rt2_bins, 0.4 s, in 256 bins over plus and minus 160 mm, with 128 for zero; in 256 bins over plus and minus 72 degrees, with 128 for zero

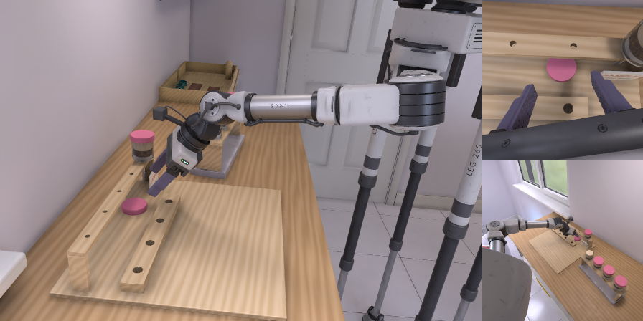R 857 -154 93, 48 -37 -79, -40 -90 18, 74. Base. Camera 1143 601 515, -51 -75 -42, -84 53 7

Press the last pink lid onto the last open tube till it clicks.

0 130 126 113 137 109 110 84 128 128 128
